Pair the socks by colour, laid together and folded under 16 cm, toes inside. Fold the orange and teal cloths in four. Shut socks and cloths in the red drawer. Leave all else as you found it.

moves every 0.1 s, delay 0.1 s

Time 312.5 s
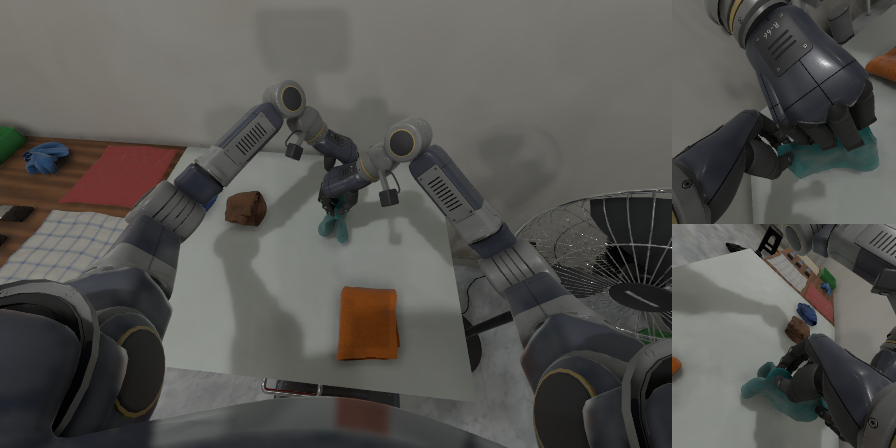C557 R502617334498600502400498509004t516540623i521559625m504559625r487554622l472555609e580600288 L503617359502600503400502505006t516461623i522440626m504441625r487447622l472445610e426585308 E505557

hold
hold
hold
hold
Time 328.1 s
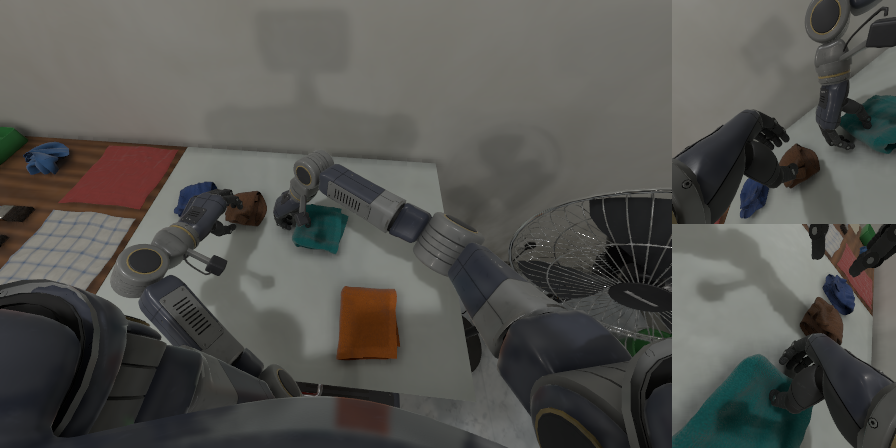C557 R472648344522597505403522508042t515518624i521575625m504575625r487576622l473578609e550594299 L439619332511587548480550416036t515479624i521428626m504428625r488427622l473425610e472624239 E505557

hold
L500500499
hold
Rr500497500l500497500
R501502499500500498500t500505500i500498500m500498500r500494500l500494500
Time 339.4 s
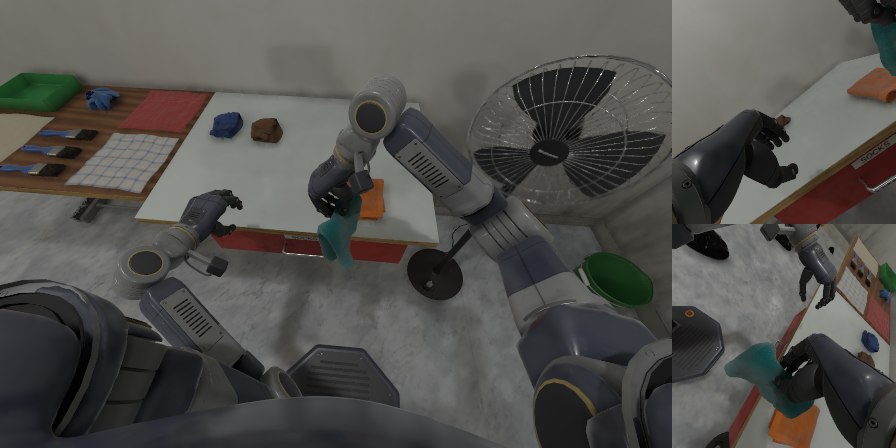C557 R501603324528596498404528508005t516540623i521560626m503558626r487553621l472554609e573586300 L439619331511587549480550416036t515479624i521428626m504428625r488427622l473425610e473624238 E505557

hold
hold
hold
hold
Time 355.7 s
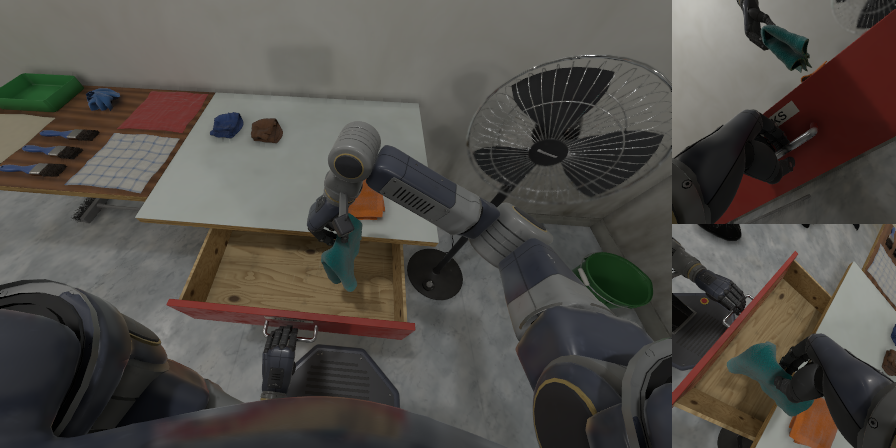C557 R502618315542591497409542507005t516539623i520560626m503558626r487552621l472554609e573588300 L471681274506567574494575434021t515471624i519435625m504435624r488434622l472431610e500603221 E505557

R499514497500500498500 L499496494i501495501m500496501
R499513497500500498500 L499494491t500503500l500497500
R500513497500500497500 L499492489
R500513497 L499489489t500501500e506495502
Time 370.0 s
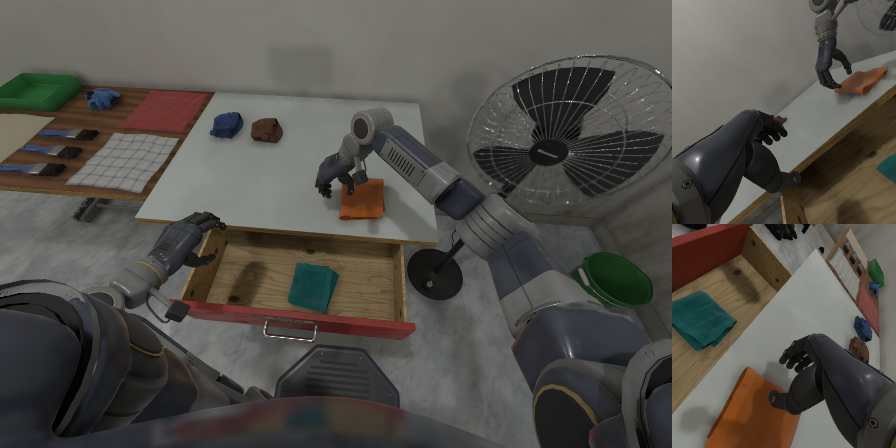C557 R502633363522597509403521508045t515517624i521576625m504576625r487577621l472579610e568586302 L430622316517585550473552419059t514490624i521416626m504416625r488416622l473413609e468624231 E505557

R506509518502500500500
R505509515
R504508511
R503505507501500499500
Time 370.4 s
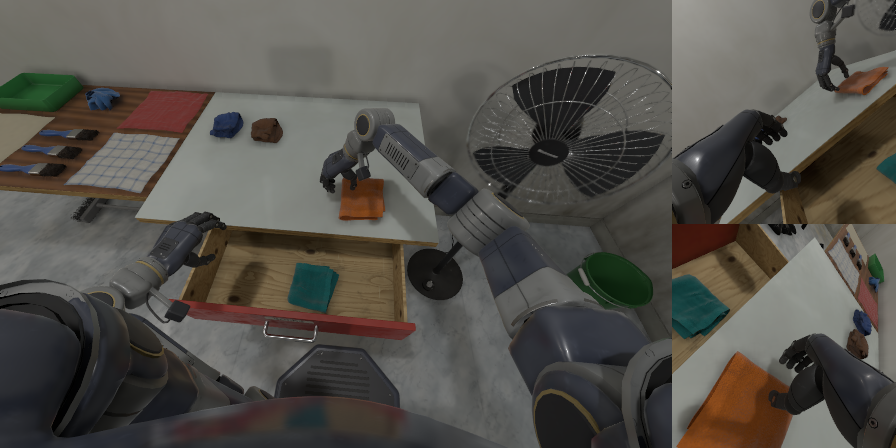C557 R505638371522597511403521508045t515517624i521576625m504576625r487577621l472579610e564584303 L430622316517585550473552419059t514490624i521416626m504416625r488416622l473413609e468624231 E505557

hold
R500500500501500500500
R500499499
hold
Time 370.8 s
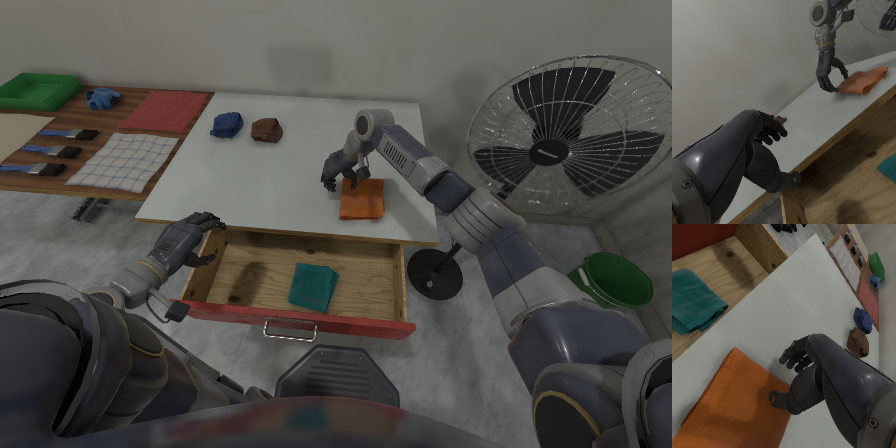C557 R505639372523597512403522508045t515517624i521576625m504576625r487577621l472579610e562584304 L430622316517585550473552419059t514490624i521416626m504416625r488416622l473413609e468624231 E505557

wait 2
R500502499
R500504499
R501507499
R501510498499500500500
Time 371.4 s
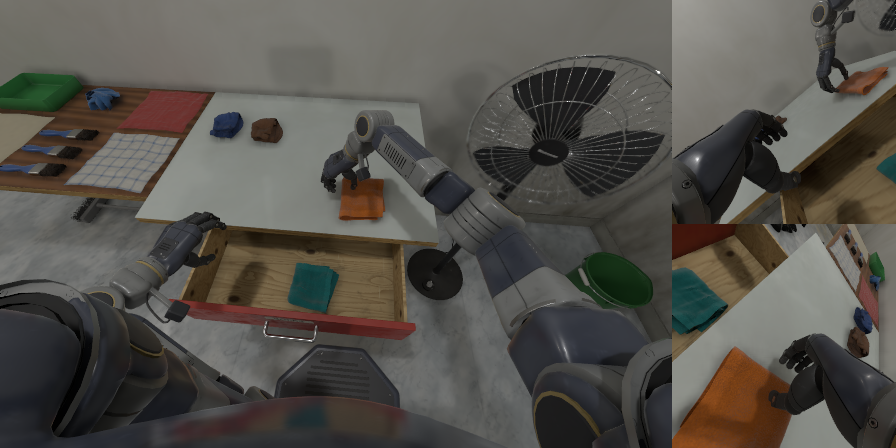C557 R505639372523597512403522509045t515517624i521576625m504576625r487577621l472579610e562584304 L430622316517585550473552419059t514490624i521416626m504416625r488416622l473413609e468624231 E505557

R501512498
R501513499
R502512499
R501510499500500500500
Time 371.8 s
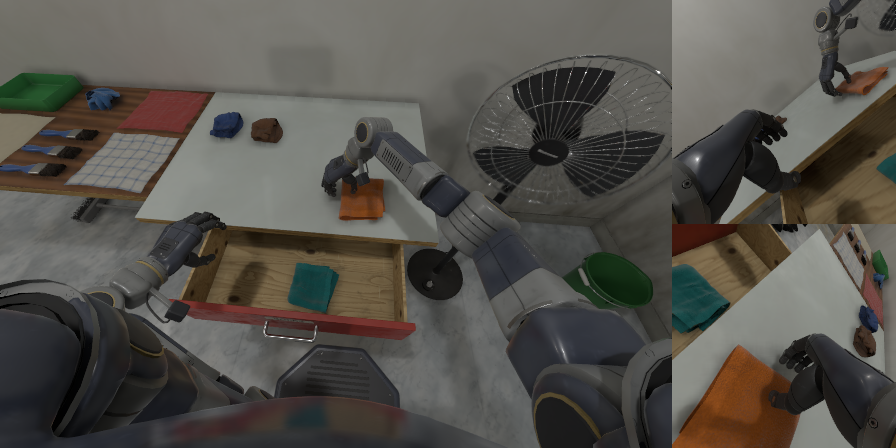C557 R505645372523597511403522508045t515517624i521576625m504576625r487577621l472579610e561586303 L430622316517585550473552419059t514490624i521416626m504416625r488416622l473413609e468624231 E505557

R501508499
R500505499
R500502499
R501501499t500503500i500498500m500498500r500498500l500497500
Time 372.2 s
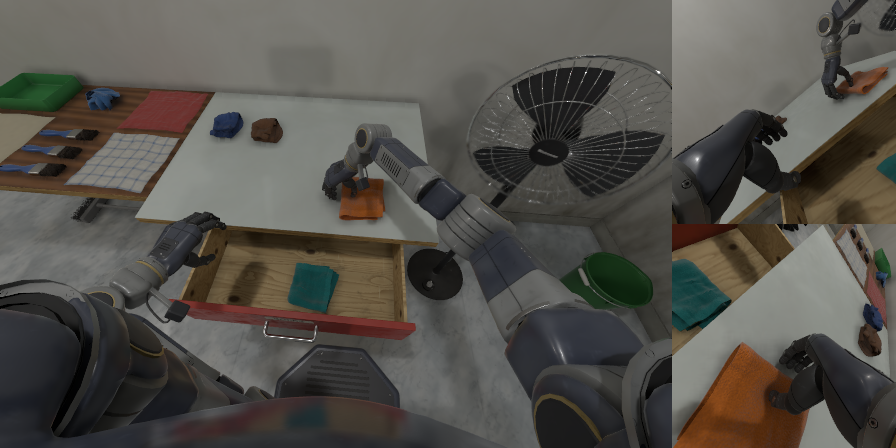C557 R505648372523597511403522508044t515517624i521576625m504576625r487577621l472579610e559587303 L430622316517585550473552419059t514490624i521416626m504416625r488416622l473413609e468624231 E505557

R502501499499500499500t500506500i500497500m500499500r500494500l500494500
R502502499499500498500t501513498i500494499m500497499
R502501499500500497500t501520496i500490498m500495499r500495500l500496500
R503501498500500496500t501519495i500490498m500494499r500497500l500497500e499494503
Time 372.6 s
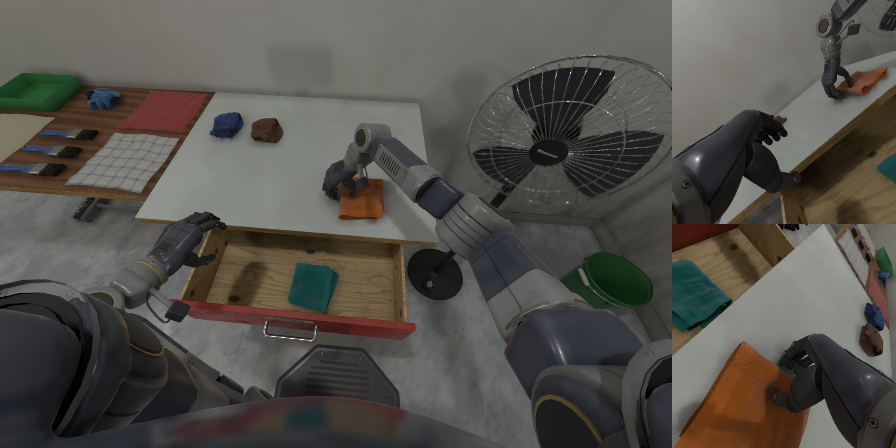C557 R506649372523597510403523508037t515522624i521572625m504575625r487572621l472574610e559586303 L430622316517585550473552419059t514490624i521416626m504416625r488416622l473413609e468624231 E505557

R503500498500500496500t501517495i499490498m500493499r500496500l500496500
R503500499500500496500t502514496i499491499m500493499r500495500l500495500
R503500499499500495500i500492499m500494499r500495500l500495500
R503500499499500494500t501510497i500492498m500495499r500495500l500495500
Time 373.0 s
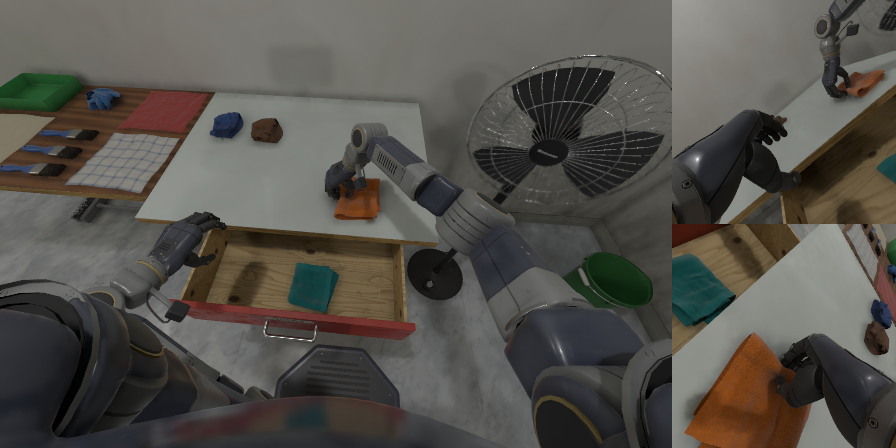C557 R507649372529595510404528508010t516539620i520562623m504567624r487567621l472569610e558584304 L430622316517585550473552419059t514490624i521416626m504416625r488416622l473413609e468624231 E505557

R503501498500500493500t501511497i500491498m500495500r500496500l500496500
R503501498500500492500t501512496m500495500r500496500l500496500
R502501499499500492500t501513495i500490497m500495499r500497500
R502501499499500492500t501514495i500489497m500494499r500496500l500497500
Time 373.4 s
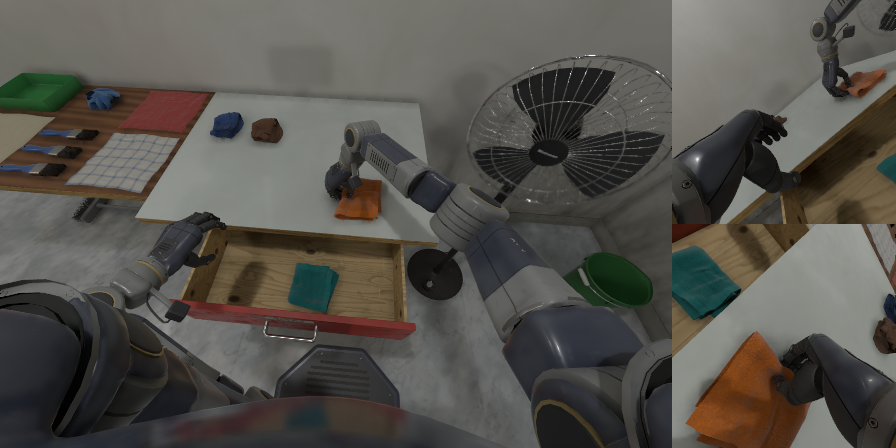C557 R508649372539592509408538508007t517540621i521561624m504563624r487562621l472563610e555582305 L430622316517585550473552419059t514490624i521416626m504416625r488416622l473413609e468624231 E505557

R503500498500500493500i500489497
R504500498500500494500t501515494i500489497l500498500
R503500499499500496500t501516493i499488496m501494498r500498500l500498500
R502500499500500497500t501517493i499488496r500498500l500498500
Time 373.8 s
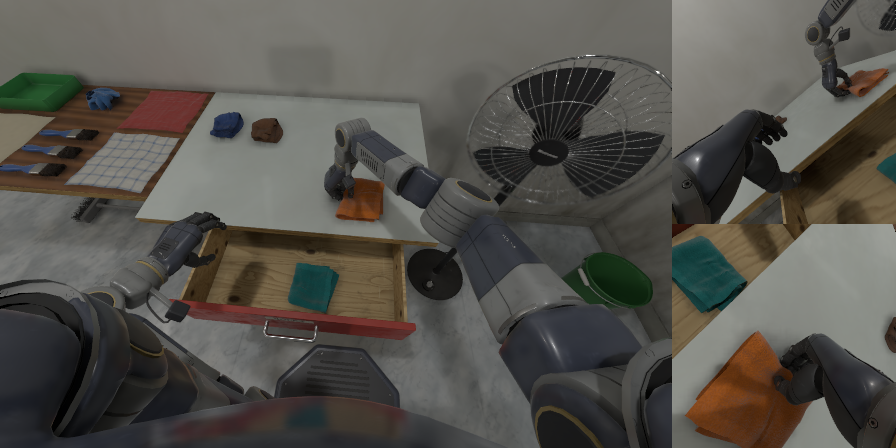C557 R509649372548587508412548507006t517540622i521560624m504561625r487558622l472560610e550580306 L430622316517585550473552419059t514490624i521416626m504416625r488416622l473413609e468624231 E505557

Rr500498500
Ri500487496m500494498r500498500l501499500
Rt501518493l501499500
hold
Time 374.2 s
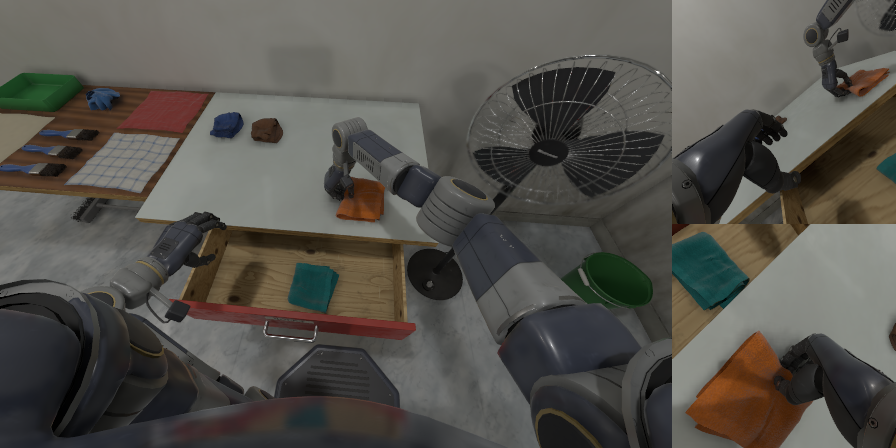C557 R510649372551586508414550507006t517539622i521560625m504560625r487556622l473558610e549579306 L430622316517585550473552419059t514490624i521416626m504416625r488416622l473413609e468624231 E505557

Rm500494498r500499500l500499500
Rt501519492i499486495m500493497r500498500l500499500
Rl500499500
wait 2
R501498499l500499500
R502495499
R503490498
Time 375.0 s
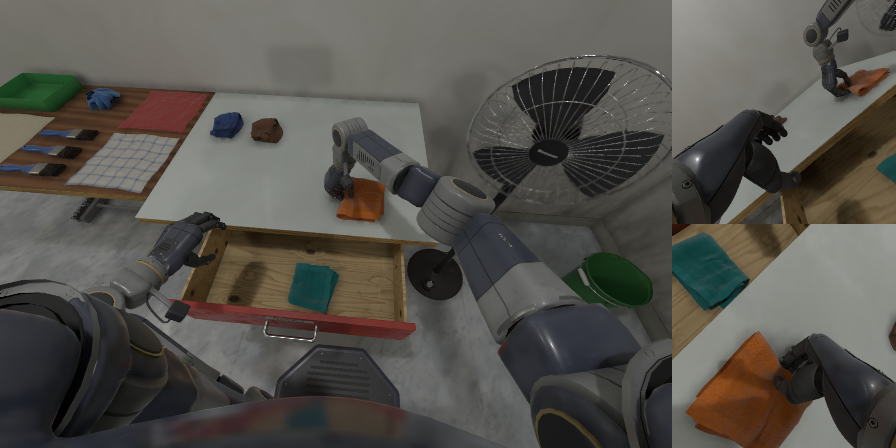C557 R510648372551586508414550507005t517539623i520560625m504559625r487554622l473556610e549579306 L430622316517585550473552419059t514490624i521416626m504416625r488416622l473413609e468624231 E505557

R504485498
R505482498
R505481497
R504484497
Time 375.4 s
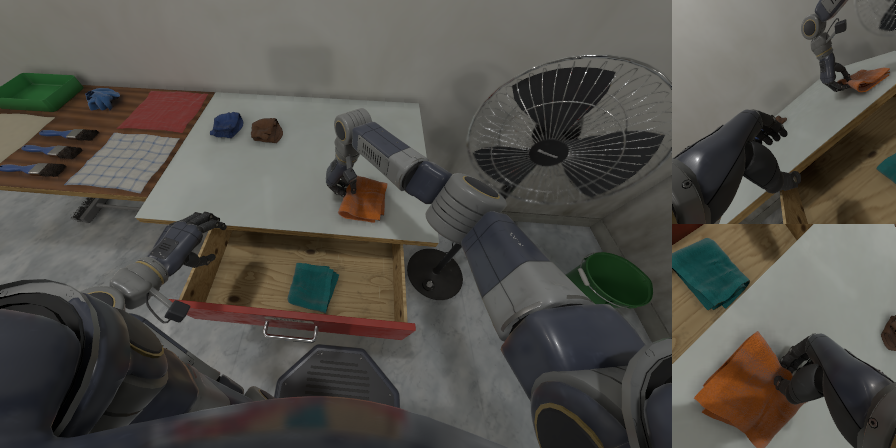C557 R511642372550586509414550507005t517539623i520560625m504559625r487554622l473556610e552578307 L430622316517585550473552419059t514490624i521416626m504416625r488416622l473413609e468624231 E505557

R503488498
R502493498
hold
R500498499
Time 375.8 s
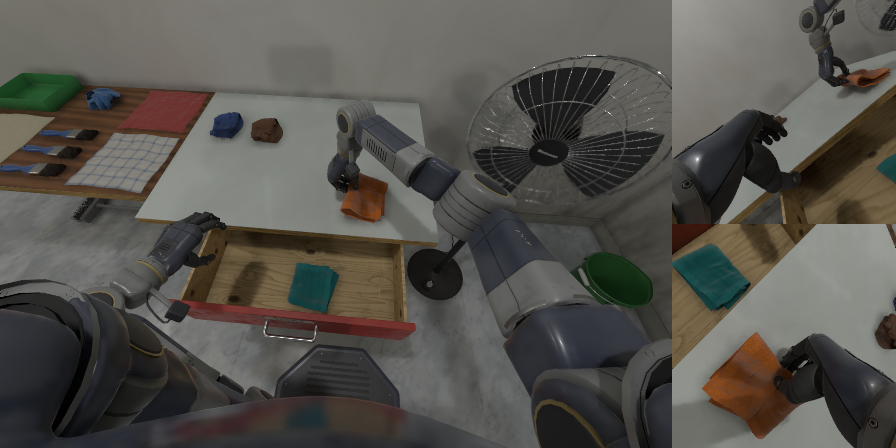C557 R512638371550586508414550507005t517539623i520560625m504559625r487554622l473556610e555577307 L430622316517585550473552419059t514490624i521416626m504416625r488416622l473413609e468624231 E505557

hold
hold
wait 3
R501497498
R502493498
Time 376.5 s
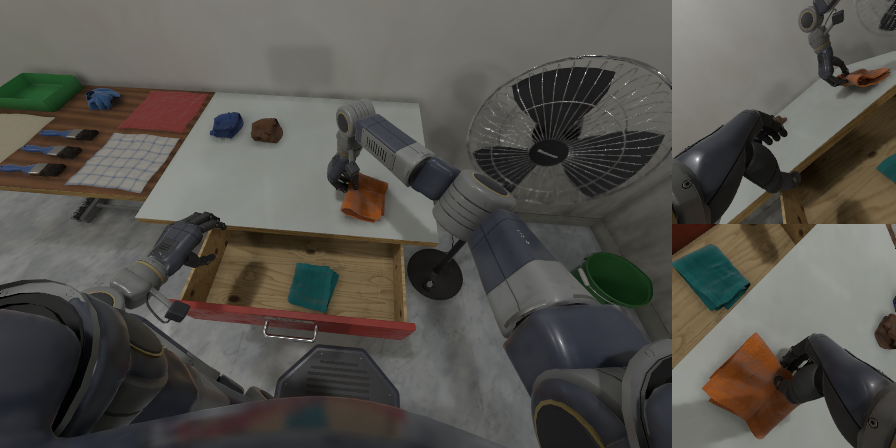C557 R512638371550586508414550507005t517539623i520560625m504559625r487554622l473556610e555577307 L430622316517585550473552419059t514490624i521416626m504416625r488416622l473413609e468624231 E505557

R504488498499500501500
R505484497
R506480496500501501500
R507478496500501501500
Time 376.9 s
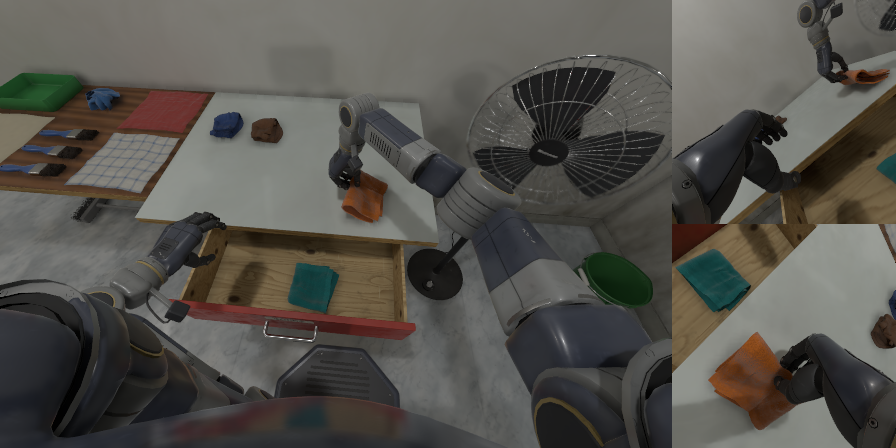C557 R513633371550586508413549507005t517539623i520560625m504559625r487554622l473556610e557576307 L430622316517585550473552419059t514490624i521416626m504416625r488416622l473413609e468624231 E505557

R507478496e510491502
R507478495499500501500e511490501
R508480495499500501500
R507482494499500502500
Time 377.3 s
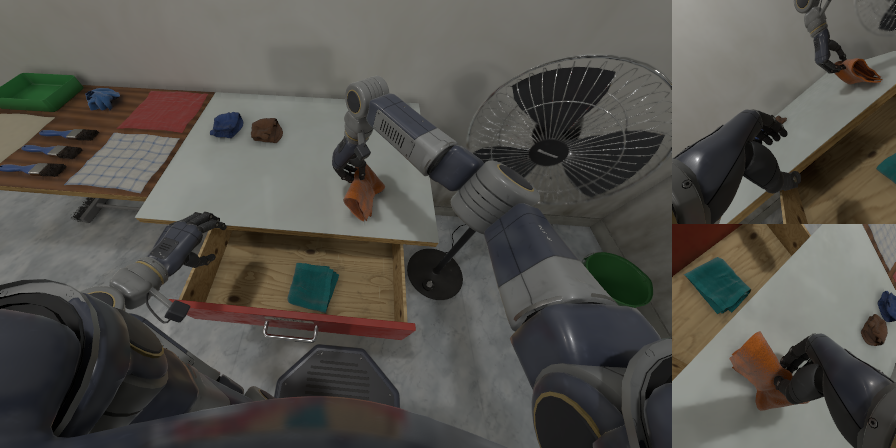C557 R516624369549587507413548507005t517539623i520560625m504559625r487554622l473556610e563573308 L430622316517585550473552419059t514490624i521416626m504416625r488416622l473413609e468624231 E505557

R507484492
R507486490500501501500
R508487487499501501500
R507487484499501501500
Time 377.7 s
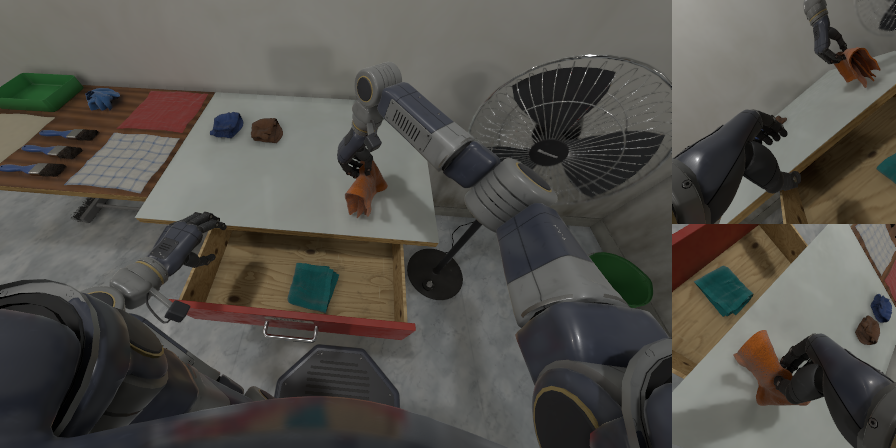C557 R519617366547588506412546508005t517539623i520560625m504559625r487554622l473556610e568572307 L430622316517585550473552419059t514490624i521416626m504416625r488416622l473413609e468624231 E505557

R507488481499501502500
R507490478
R507493477499500501500
R507495477498500501500t501519492e515504494
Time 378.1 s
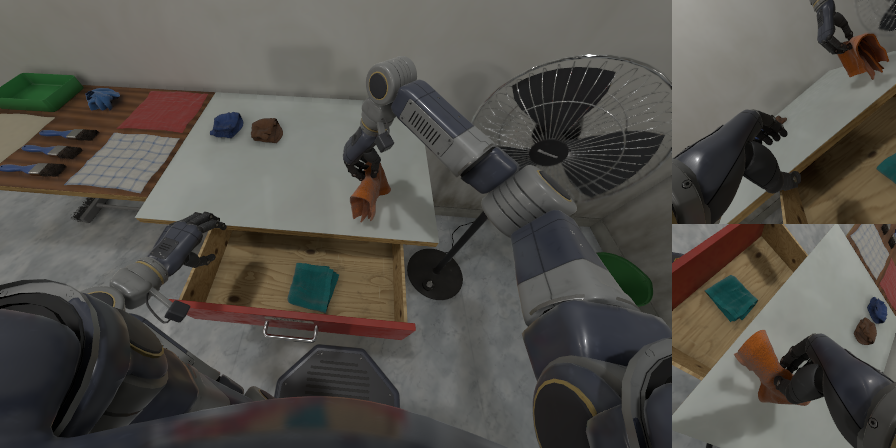C557 R522612359545589505411544508005t517540623i520560625m504559625r487554622l473556610e575574305 L430622316517585550473552419059t514490624i521416626m504416625r488416622l473413609e468624231 E505557

R507497477498501501500
R507499476498501500500
R507500473
R507500471498501500500
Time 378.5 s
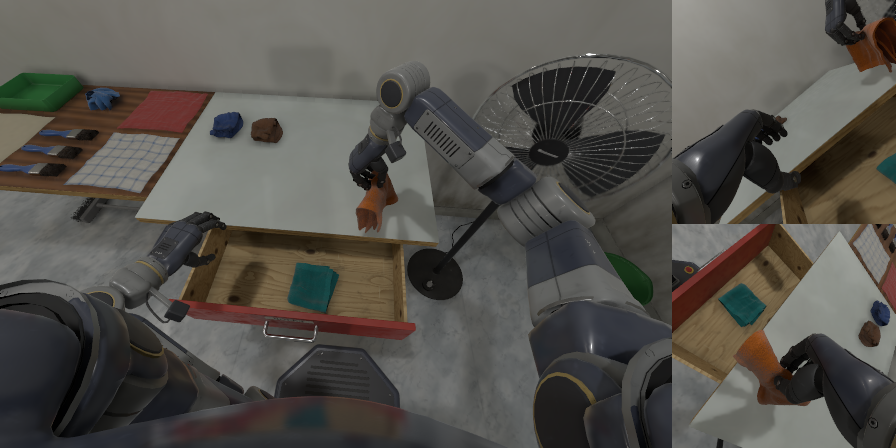C557 R525611349544590503410543508005t517540622i520560625m504560625r487554622l473556610e582576302 L430622316517585550473552419059t514490624i521416626m504416625r488416622l473413609e468624231 E505557

R507500470
R507500469498501500500
R507501469e513507489
R506501471e516500490
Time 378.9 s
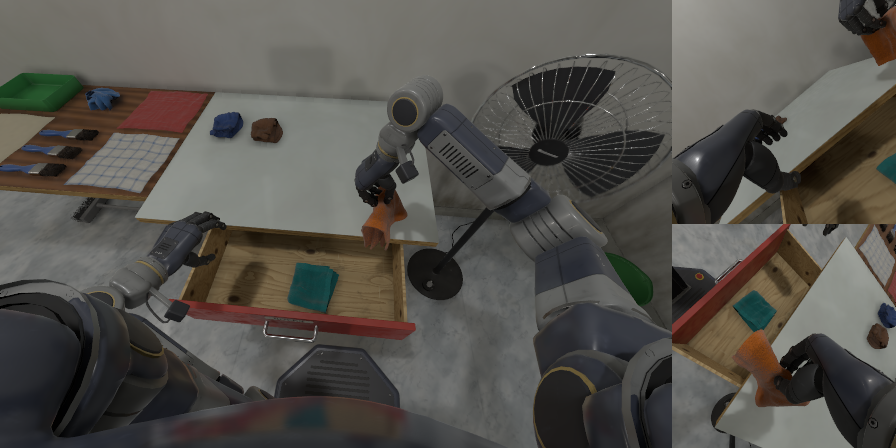C557 R528611336544590500410544508005t517540622i520560625m504560625r487554622l473556610e588581297 L430622316517585550473552419059t514490624i521416626m504416625r488416622l473413609e468624231 E505557

R505500474499501500500e517495491
R504500478498501500500e512497493
R503500486
hold
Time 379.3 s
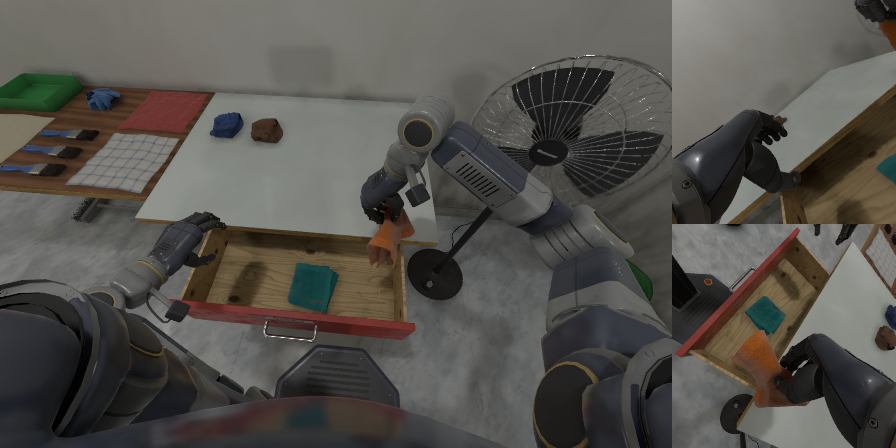C557 R530612325544590499410544508005t517540622i520560625m504560625r487554622l473556610e594581293 L430622316517585550473552419059t514490624i521416626m504416625r488416622l473413609e468624231 E505557

hold
hold
hold
hold
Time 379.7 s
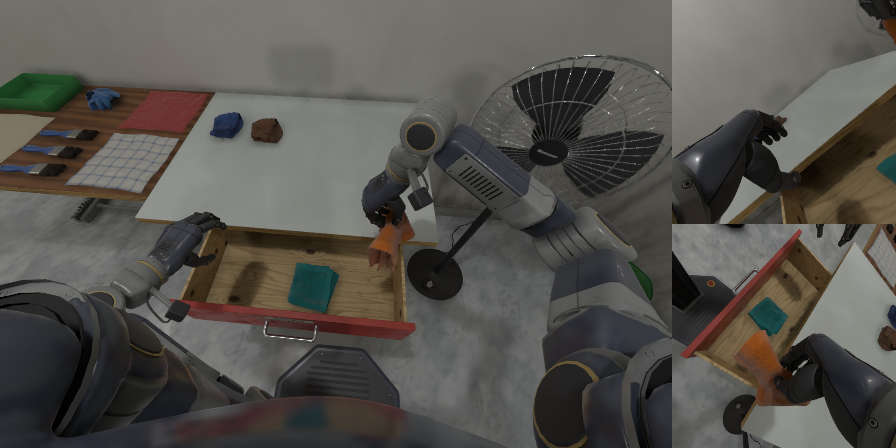C557 R531612324544590498410544508005t517540622i520560625m504560625r487554622l473556610e595582292 L430622316517585550473552419059t514490624i521416626m504416625r488416622l473413609e468624231 E505557

R500500498
R501502491
R503504484e509498494
R504506481499500499500e513493494
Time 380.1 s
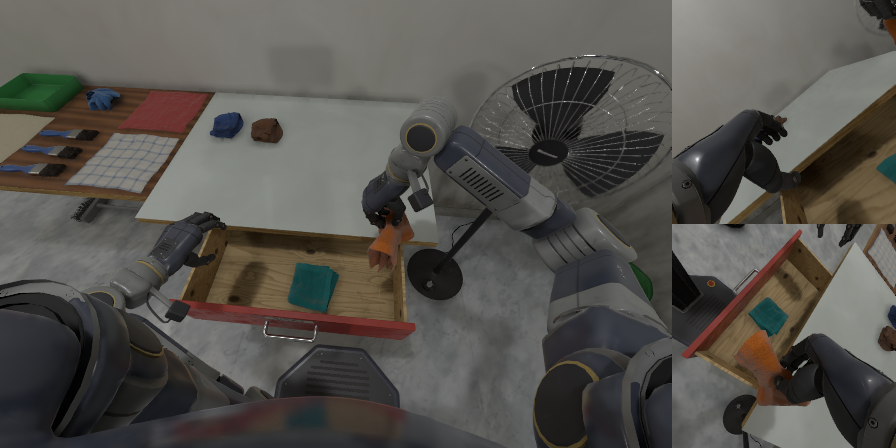C557 R531612322544590498410544508005t517540623i520560625m504560625r487554622l473556610e595582291 L430622316517585550473552419059t514490624i521416626m504416625r488416622l473413609e468624231 E505557

R504508481e510497493
R502510483499501499500
R502511485
R502512488499500498500
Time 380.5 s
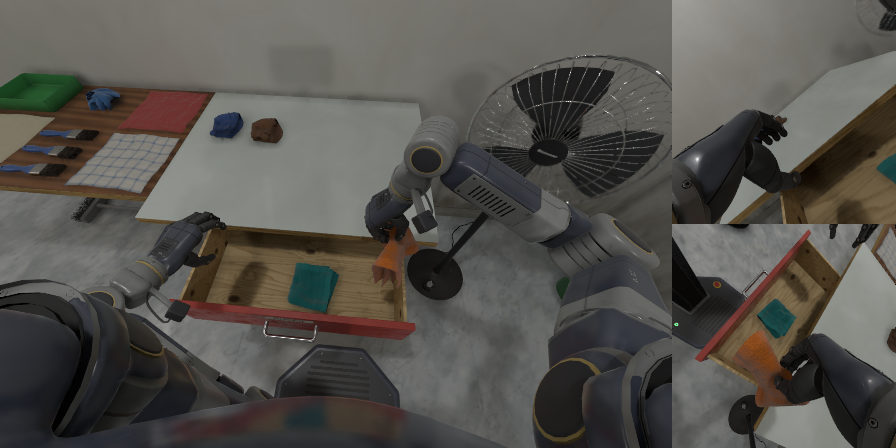C557 R532616315545589497411545508005t517540623i520560625m504559625r487554622l473556610e599582288 L430622316517585550473552419059t514490624i521416626m504416625r488416622l473413609e468624231 E505557

R501513492
R500515494500500498500
R500516497
R500518498500500499500
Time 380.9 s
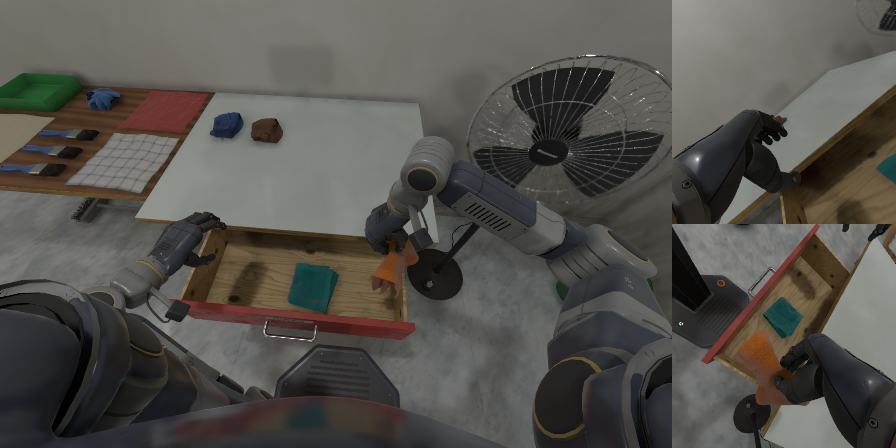C557 R533622311547588496412547508005t517540623i520560625m504559625r487554622l473556610e600585286 L430622316517585550473552419059t514490624i521416626m504416625r488416622l473413609e468624231 E505557

R500521498499500498500
R500524498500500498500
R500525498500500498500t501520492m501493498
R500525498500500498500e499506496
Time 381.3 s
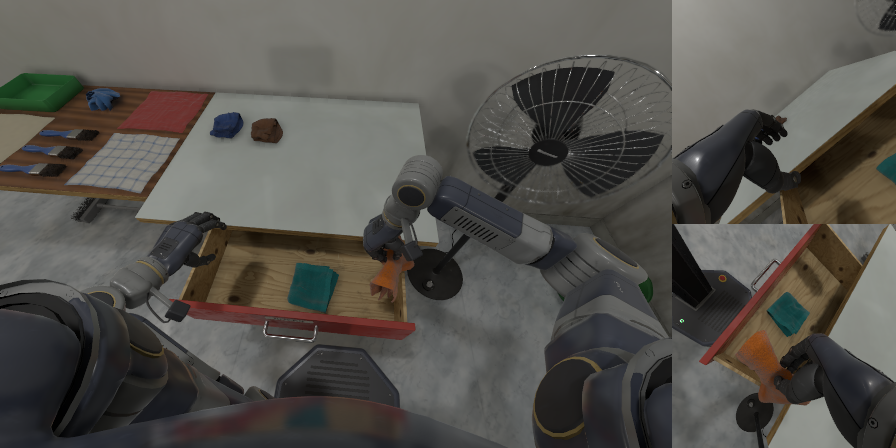C557 R533631311549587495413550507005t517539623i520560625m504559625r487554622l473556610e599589284 L430622316517585550473552419059t514490624i521416626m504416625r488416622l473413609e468624231 E505557

R499525498500500498500i500485495r500499500
R500525498500500498500t501520491m500492497l500499500
R500524498500500498500r500498500e495514493
R500522499500500498500t501521491i499485495e494513494
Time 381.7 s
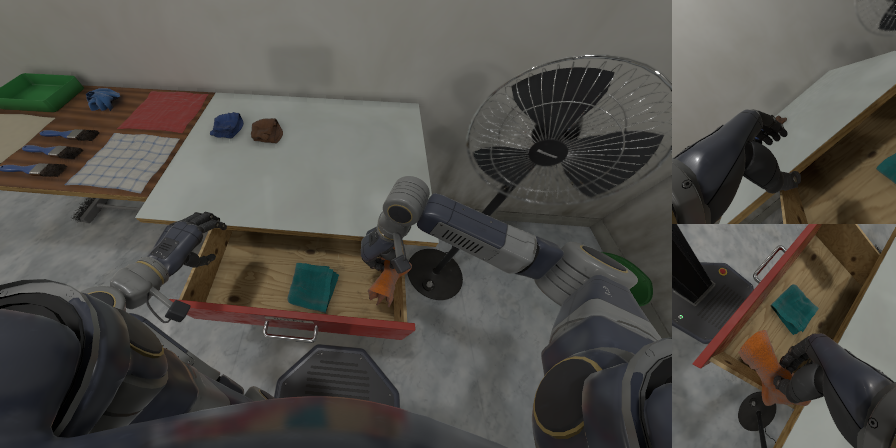C557 R533643310552585495415552507005t517539623i521560626m504559625r487554622l473555610e598592282 L430622316517585550473552419059t514490624i521416626m504416625r488416622l473413609e468624231 E505557

R499520498500500498500m501492497
R499516499501500498500l500499500
R500513499501499498500t501522490i499484494
R500510499500499498500m500492496r500499499
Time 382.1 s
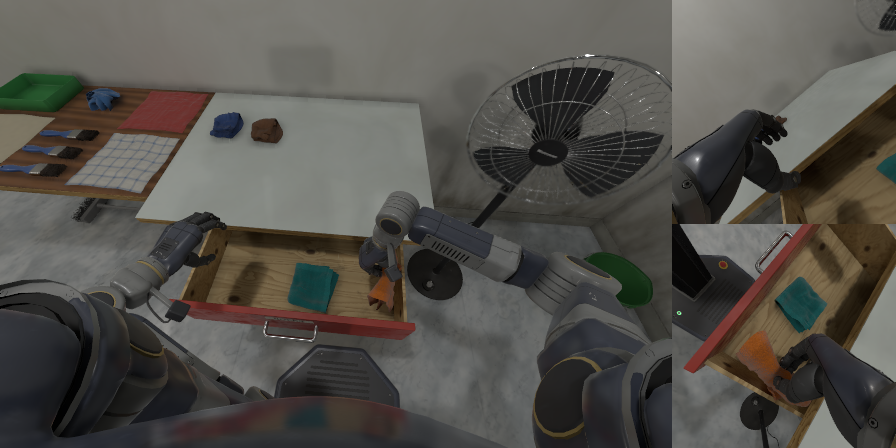C557 R533652310555583495417555507005t517539623i521559626m504559626r487553622l472555610e596597280 L430622316517585550473552419059t514490624i521416626m504416625r488416622l473413609e468624231 E505557

R499508499500500498500
R499507499
R500506499500500499500m501492497
R500504500500500498500
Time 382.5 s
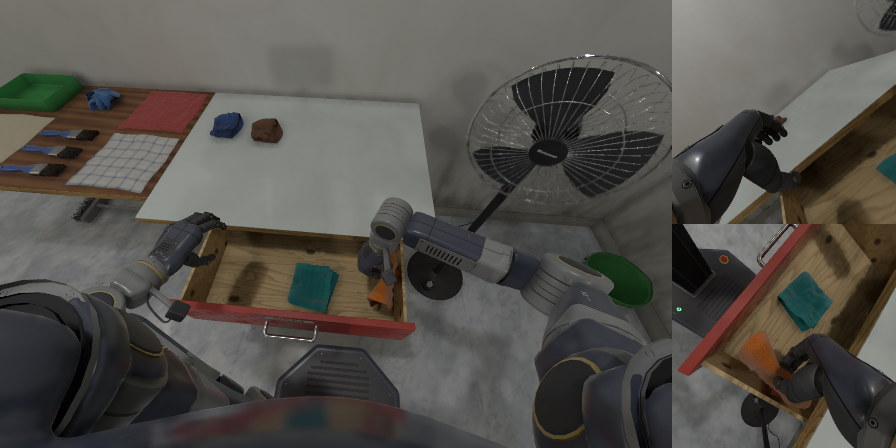C557 R533656310557582495418557507005t517539623i520559626m504558625r487552621l472554610e595598280 L430622316517585550473552419059t514490624i521416626m504416625r488416622l473413609e468624231 E505557

R500502499
R500501499t501523490
hold
hold
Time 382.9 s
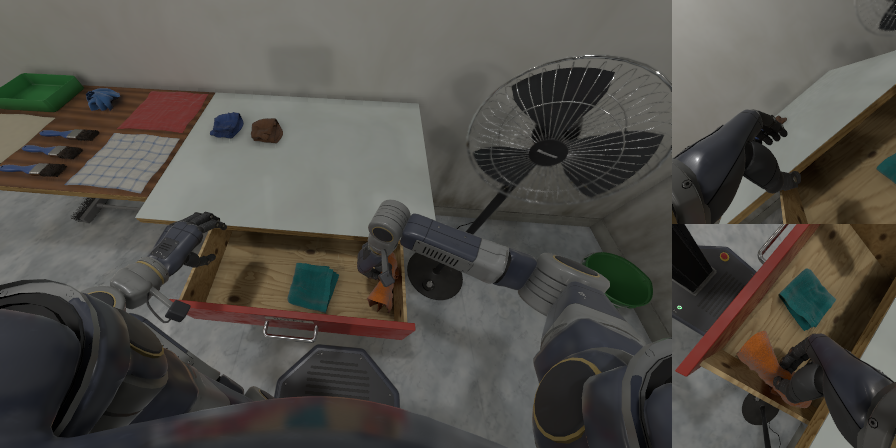C557 R533657310558581495419559507005t517538623i520559626m504558625r487552621l472554610e594598281 L430622316517585550473552419059t514490624i521416626m504416625r488416622l473413609e468624231 E505557

hold
hold
hold
hold
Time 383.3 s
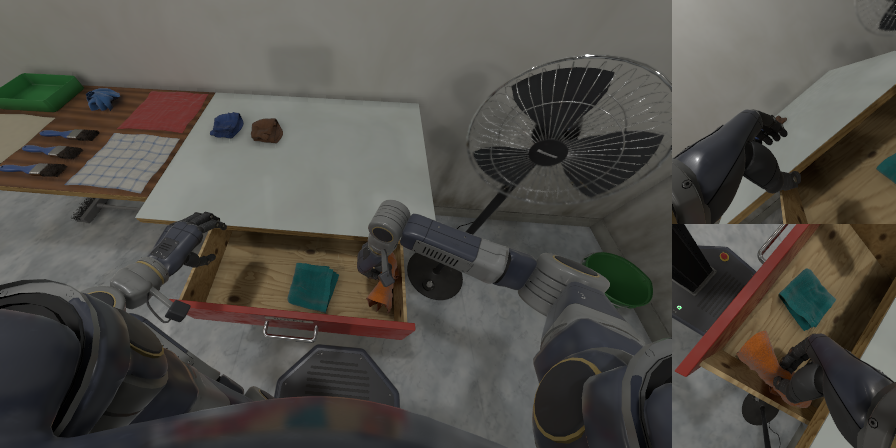C557 R533657310558581495419559507005t517538623i520559626m504558625r487552621l472554610e594598281 L430622316517585550473552419059t514490624i521416626m504416625r488416622l473413609e468624231 E505557

hold
hold
hold
hold
